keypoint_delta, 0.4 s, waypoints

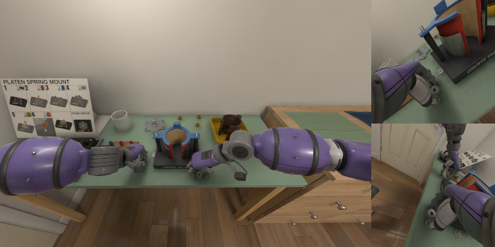R 56 485 234, -1 100 0, -98 -1 17, 29, tips 15 25 124, 24 69 125, 6 68 125, -10 40 66. L -190 485 282, 0 100 0, -8 0 -100, 27, tips 15 -25 124, 24 -67 126, 6 -68 125, -10 -40 66. Base. Head 0 42. Camera 1303, 0 67 74, 100 0 0

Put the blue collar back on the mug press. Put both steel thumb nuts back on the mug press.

R500502500492501501509501498t500504500i500495500m500495500r500500500 L500502500502500521498500478t500493499i499507499m500506499r500500500 B500500500
